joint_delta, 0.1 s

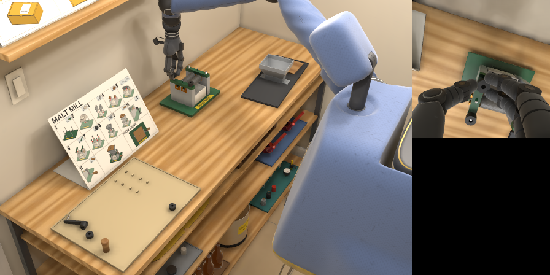R joints 114 34 -139 65 -65 32 -161, 953 -490 159, 1 1 -100, 20 -98 0, 12, tips 0 -18 176, 15 15 178, -15 18 178. Torso joints 665. Base. Camera -146 1031 1297, 41 -67 -63, -85 -53 1

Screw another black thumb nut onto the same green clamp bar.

R488506523496486485491488t500509497i500495498m500491497 B500500500
